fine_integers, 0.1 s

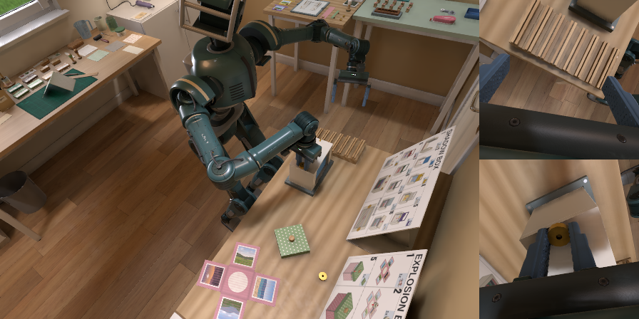R 449 -127 143, 0 0 -100, -98 19 0, 23. L 466 228 180, 16 -54 -82, -96 -28 -1, 110. Base. Camera 729 -748 1011, -44 46 -77, 81 58 -12
44936,-12738,14283,-20020,24208,15,2344,46638,22770,17992,21572,-16302,6806,10984,0,0,0

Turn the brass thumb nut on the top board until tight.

44892,-12715,14283,-20957,23403,16,3544,46632,22777,17974,21574,-16302,6806,10984,-8,-13,-1
